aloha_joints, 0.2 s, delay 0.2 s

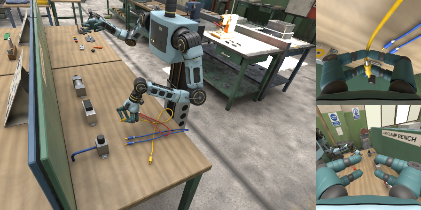R joints 3 44 31 100 -51 92 -141, 420 -319 400, 27 96 -7, 95 -28 -14, 25, tips 19 -21 109, 19 21 109, -19 21 109, -19 -21 109. L joints -9 26 -10 124 15 -87 -45, 423 251 77, 38 3 -92, -36 92 -12, 0, tips 19 6 108, 19 -8 109, -19 -13 108, -19 12 108. Torso joints 825. Base. Camera 673 956 757, -43 -68 -60, -87 48 8
[-0.160, 0.456, -0.176, 2.161, 0.254, -1.519, -0.791, 0.00, 0.019, 0.006, 0.108, 0.019, -0.008, 0.109, -0.019, -0.013, 0.108, -0.019, 0.012, 0.108, 0.046, 0.766, 0.535, 1.749, -0.898, 1.612, -2.463, 0.22, 0.019, -0.021, 0.109, 0.019, 0.021, 0.109, -0.019, 0.021, 0.109, -0.019, -0.021, 0.109, 0.825, 0.000, 0.000, 0.000]

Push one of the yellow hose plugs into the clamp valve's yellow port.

[0.150, 0.321, -0.450, 1.922, 0.305, -1.712, -0.937, 0.00, 0.019, -0.002, 0.102, 0.019, 0.005, 0.098, -0.019, 0.000, 0.099, -0.019, -0.001, 0.099, 0.045, 0.765, 0.536, 1.748, -0.897, 1.613, -2.463, 0.23, 0.019, -0.020, 0.110, 0.019, 0.021, 0.109, -0.019, 0.021, 0.109, -0.019, -0.021, 0.109, 0.826, 0.000, 0.000, 0.000]
